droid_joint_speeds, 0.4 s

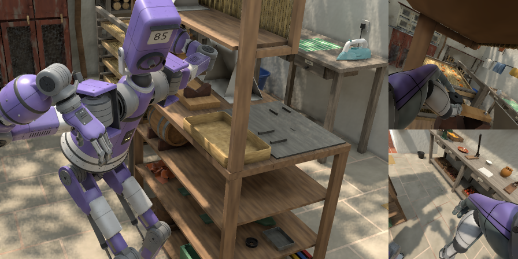R joints 126 116 -47 128 -58 98 -157, 239 -367 258, -18 18 -97, 98 5 -17, 80, tips 15 -1 124, 21 95 125, 4 94 125, -12 95 122. L joints 106 90 89 97 -21 -78 -7, -283 707 299, 19 87 -46, 93 -31 -21, 15, tips 16 -26 124, 15 -69 125, 7 -44 65, -10 -41 58. Torso joints 363. Base. Camera 1037 -1126 864, -48 76 -44, 83 55 5

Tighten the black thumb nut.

[0.00, 0.00, 0.00, 0.00, 0.00, 0.00, 0.00, 0.16, 0.000, 0.000, 0.000, 0.000, 0.000, 0.000, 0.000, 0.000, 0.000, 0.000, 0.000, 0.000, 0.07, 0.51, 0.05, -0.60, 0.22, -0.58, -0.30, 0.99, -0.001, 0.038, 0.013, -0.006, -0.038, 0.013, 0.000, -0.001, -0.003, 0.000, 0.000, 0.000, 0.000, 0.000, 0.000, 0.000]
